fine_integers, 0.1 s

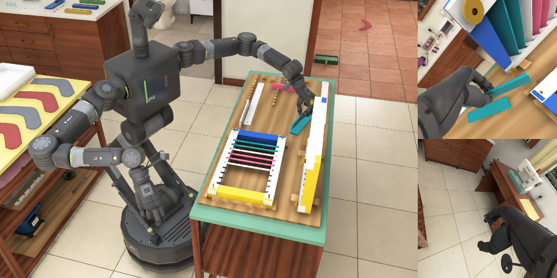R 454 -389 141, 0 0 -100, 93 -37 0, 50, tips 15 14 124, 24 79 126, 6 80 126, -10 40 66, -21 39 59. L 538 458 137, -11 -3 -99, -98 -19 12, 2, tips 15 -37 125, 25 -53 126, 7 -55 125, -10 -41 57, -22 -42 51. Base. Camera 1181 -907 1171, -52 58 -63, 76 65 -3
45436,-38896,14059,26042,17564,24,5032,1508,1432,12448,2413,7931,12593,646,7997,12583,-1009,4020,6600,-2111,3938,5932,53845,45844,13682,23480,-19409,-1089,184,1468,-3685,12475,2503,-5251,12620,653,-5487,12550,-958,-4123,5706,-2180,-4154,5141,0,0,0

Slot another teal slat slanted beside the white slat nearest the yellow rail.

45447,-38890,14085,26041,17561,31,5010,1492,1413,12446,2415,7919,12593,643,8019,12578,-1016,4017,6580,-2078,3942,5935,52395,40234,14304,21471,-20717,-1925,4,1704,-5439,11874,2193,-4281,12254,573,-4679,12143,-1012,-4179,5652,-2138,-4120,5155,5,-5,-1
